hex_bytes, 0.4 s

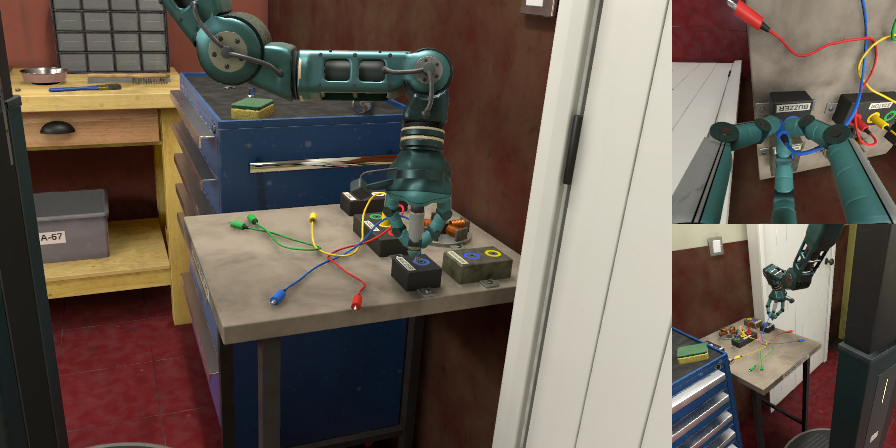R 130 364 883, 5 96 28, 12 -29 95, 7, tips 0 -14 152, 8 5 150, -11 6 151. Base. Camera 1246, 1 36 93, 100 -3 0

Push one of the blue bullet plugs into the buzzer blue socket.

79B90581B8958D54EEC5B800800800800800800800800800800800800
